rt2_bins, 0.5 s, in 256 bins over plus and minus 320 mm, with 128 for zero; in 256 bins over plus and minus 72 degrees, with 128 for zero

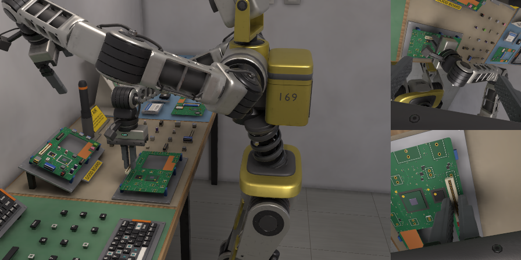R 376 49 919, 0 0 -100, 100 0 0, 9. L 475 181 1243, -9 -54 -83, 17 -83 53, 110. Base. Camera -37 1197 1569, 17 -90 -41, -98 -18 -2

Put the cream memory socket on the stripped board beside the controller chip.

0 128 128 122 128 128 128 254 128 128 128 128 128 128 0 128 128 128
